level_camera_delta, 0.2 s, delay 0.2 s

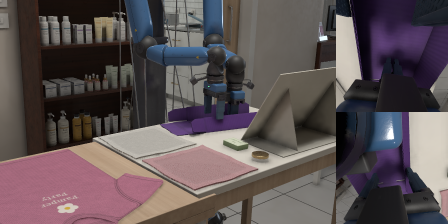R 188 436 1620, 0 100 0, 42 0 -91, 80. L 273 477 1687, 0 100 0, -37 0 93, 9. Base. Camera 1272, 0 26 97, 100 -2 0

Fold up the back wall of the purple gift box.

R510496479501500501499 L501512500500500500499 B500500500
